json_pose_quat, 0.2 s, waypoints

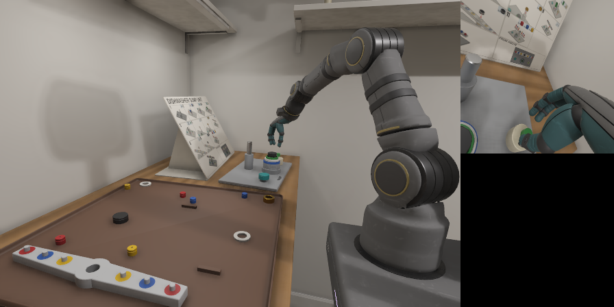R 347 -450 104, 1 0 -100, 65 -76 0, 29, tips 13 19 105, 20 59 105, 6 60 106. Base. Camera 260 514 283, 26 -94 -23, -96 -27 3
{"arm": {"position": [0.347, -0.450, 0.104], "rotation": [0.001, -0.938, -0.347, -0.004], "gripper": 0.029, "thumb": [0.013, 0.019, 0.105], "index": [0.020, 0.059, 0.105], "middle": [0.006, 0.060, 0.106]}, "base": [0.000, 0.000, 0.000]}

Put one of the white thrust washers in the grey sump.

{"arm": {"position": [0.359, -0.395, 0.127], "rotation": [0.005, -0.929, -0.370, -0.014], "thumb": [0.013, 0.018, 0.105], "index": [0.020, 0.060, 0.105]}}
